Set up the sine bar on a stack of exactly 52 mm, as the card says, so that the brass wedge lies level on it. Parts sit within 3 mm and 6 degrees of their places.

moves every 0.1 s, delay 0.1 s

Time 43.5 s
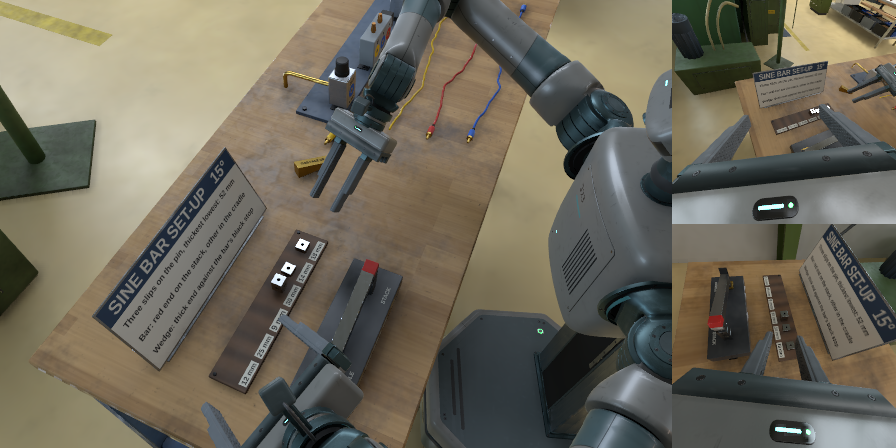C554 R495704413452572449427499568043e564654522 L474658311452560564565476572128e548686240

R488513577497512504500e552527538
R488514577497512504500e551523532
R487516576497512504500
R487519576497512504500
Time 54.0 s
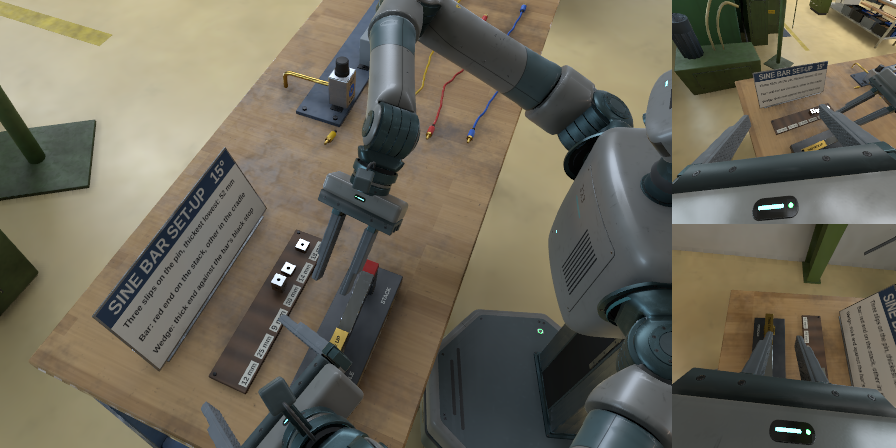C554 R499689360465578448416498554042e537636476 L474658311452560564565476572128e548686240

R504489574497513503500e535502562
R504489574497513503500e537505561
R504490572498512503500e538507556
R504490567498512503500e538508552
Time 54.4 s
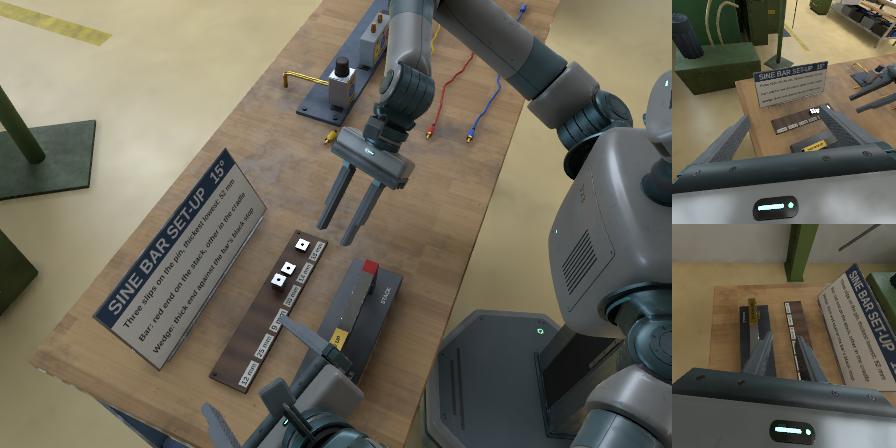C554 R500685382455575450424498565042e548636496 L474658311452560564565476572128e548686240

R503492556498510502500e533508542
R503493542498507502500
R502495527499505501500
R502497515
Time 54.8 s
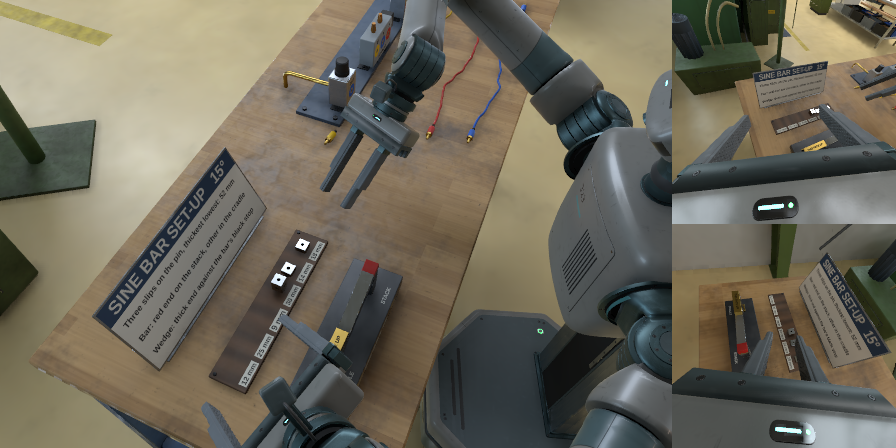C554 R501683399449572453431497572042e559638511 L474658311452560564565476572128e548686240

hold
hold
hold
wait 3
R501500501
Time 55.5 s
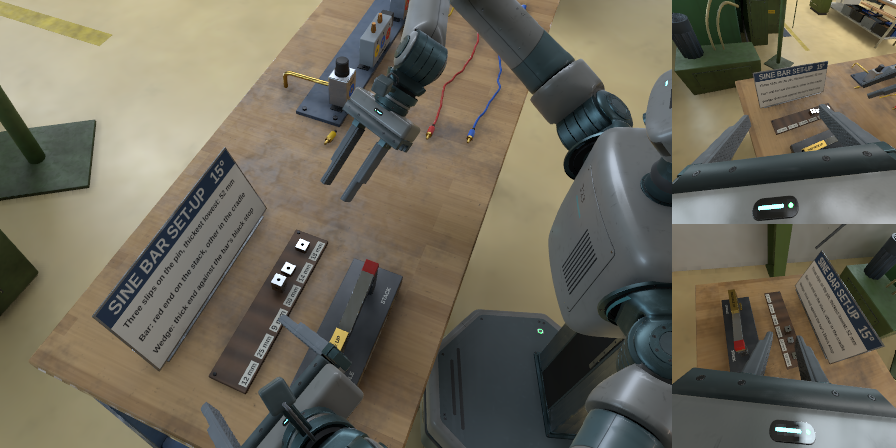C554 R501683401448572455432497573042e561639513 L474658311452560564565476572128e548686240

R501500502
hold
hold
hold
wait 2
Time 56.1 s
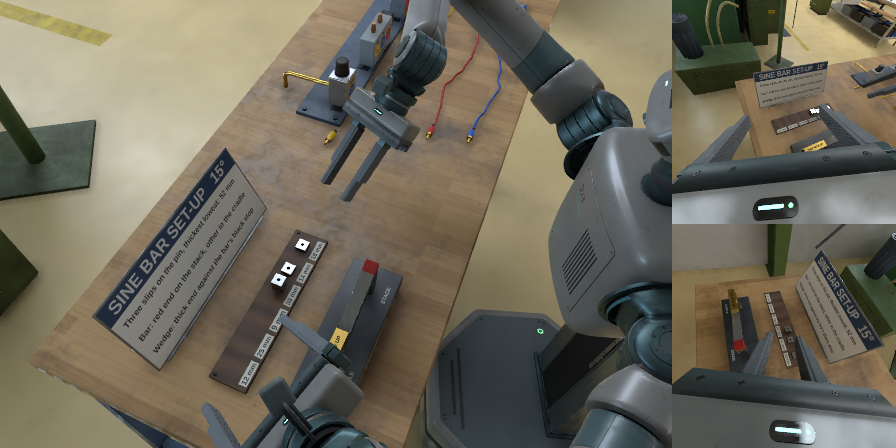C554 R501683402448572454432497573042e561639513 L474658311452560564565476572128e548686240

hold
hold
hold
hold
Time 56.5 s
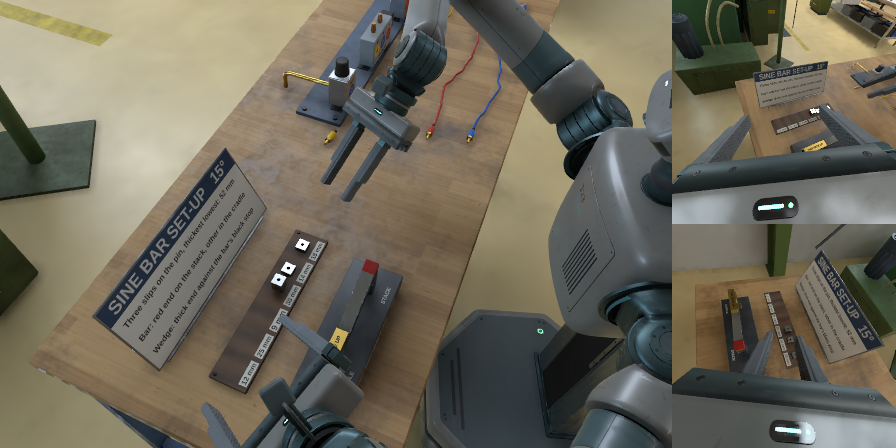C554 R501683402448572454432497573042e561639513 L474658311452560564565476572128e548686240

done
